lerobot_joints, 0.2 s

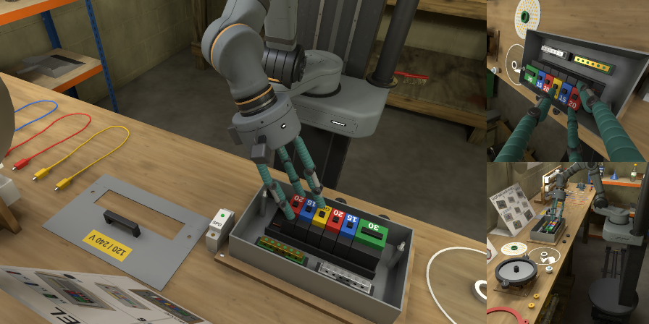R joints 21 -27 13 116 21 63 85, 505 120 939, 1 51 -86, 87 -44 -25, 51. Torso joints 661. Camera 933 198 1401, -68 -32 -66, -45 89 3
{"j1.pos": 21.4, "j2.pos": -26.8, "j3.pos": 12.6, "j4.pos": 116.4, "j5.pos": 21.2, "j6.pos": 63.3, "j7.pos": 84.6, "grip.pos": 40, "t1.pos": 661.4}

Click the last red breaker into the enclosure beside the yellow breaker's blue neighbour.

{"j1.pos": 21.6, "j2.pos": -26.7, "j3.pos": 12.7, "j4.pos": 116.6, "j5.pos": 21.3, "j6.pos": 63.4, "j7.pos": 83.8, "grip.pos": 32, "t1.pos": 660.3}
